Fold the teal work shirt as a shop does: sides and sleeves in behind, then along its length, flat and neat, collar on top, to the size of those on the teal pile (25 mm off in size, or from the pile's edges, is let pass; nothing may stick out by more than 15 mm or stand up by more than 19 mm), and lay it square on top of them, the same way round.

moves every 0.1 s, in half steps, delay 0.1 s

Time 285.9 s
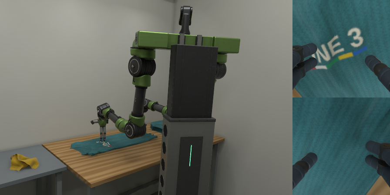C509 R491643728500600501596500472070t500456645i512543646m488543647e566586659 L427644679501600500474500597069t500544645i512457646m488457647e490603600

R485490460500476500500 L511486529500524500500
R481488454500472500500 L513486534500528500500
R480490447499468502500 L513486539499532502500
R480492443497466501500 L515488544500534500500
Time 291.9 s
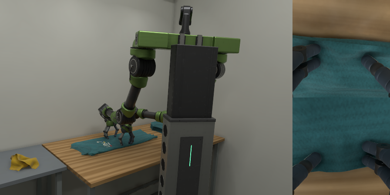C509 R471655680500600500574500567057t500463645i512537646m488537646e557587646 L438655716500600500574500568056t500537645i512464646m488463646e472592631

Rt500505500m500495500 Lt500495500i500505500m500505500
Rt500505500i500495500m500495500 Lt500495500m500505500
Rt500505500m500495500 Lt500495500i500505500
Rt500505500i500495500m500495500 Lt500495500m500505500
Rt500505500m500495500 Lt500495500i500505500
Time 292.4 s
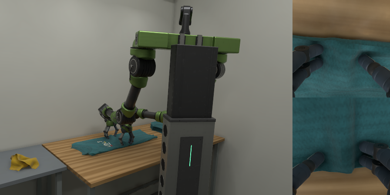C509 R471655680500600500574500567048t500467646i512533646m488532646e557587646 L438655716500600500574500568048t500533645i512467646m488467646e472592631

Rt500505500i500496500m500495500 Lt500495500m500504500
Rt500505500i500496500m500495500 Lt500495500i500505500m500505500
Rt500505500i500496500m500495500 Lt500495500
Rt500505500i500496500m500495500 Lt500495500i500505500m500504500
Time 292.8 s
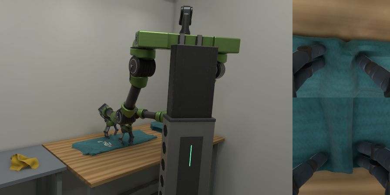C509 R471655680500600500574500568040t500472646i512529646m488528646e557587647 L438655716500600500574500568040t500528645i512471646m488470646e472592631

Rt500505500i500496500m500495500 Lt500495500m500504500
Rt500505500i500496500m500495500 Lt500495500i500505500m500504500
Rt500506500i500496501m500495500 Lt500495500m500504500
Rt500506500i500496501m500495500 Lt500495500i500505500m500504500
